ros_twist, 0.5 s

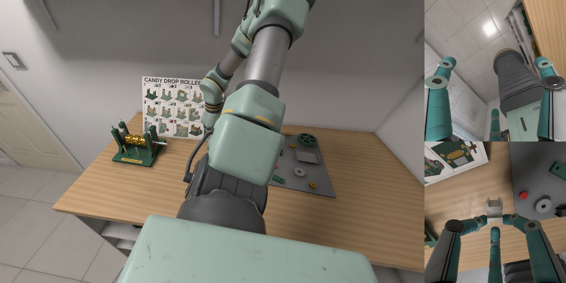R 127 -600 118, 0 0 -100, -70 71 0, 19, tips 0 -21 146, 19 10 147, -8 5 142. L 454 12 433, 0 0 -100, 0 -100 0, 142, tips 0 82 147, 71 -41 147, -71 -41 147. Base. Head -80 42. Camera 42 -85 582, 13 -73 -67, -98 -18 0

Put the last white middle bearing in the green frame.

right_twist: {linear: {x: 0.000, y: -0.001, z: 0.000}, angular: {x: 0.00, y: 0.00, z: 0.00}}
right_gripper: {position: 0.004}
right_thumb: {thumb_x: 0.000, thumb_y: 0.000, thumb_z: 0.000}
right_index: {index_x: 0.000, index_y: 0.000, index_z: 0.000}
right_middle: {middle_x: 0.000, middle_y: 0.000, middle_z: 0.000}
left_twist: {linear: {x: 0.000, y: -0.001, z: 0.000}, angular: {x: 0.00, y: 0.00, z: 0.00}}
left_gripper: {position: 0.142}
left_thumb: {thumb_x: 0.000, thumb_y: 0.000, thumb_z: 0.000}
left_index: {index_x: 0.000, index_y: 0.000, index_z: 0.000}
left_middle: {middle_x: 0.000, middle_y: 0.000, middle_z: 0.000}
cmd_vel: {linear: {x: 0.063, y: -0.007}, angular: {z: -0.003}}
head: {pan: 0.00, tilt: 0.00}
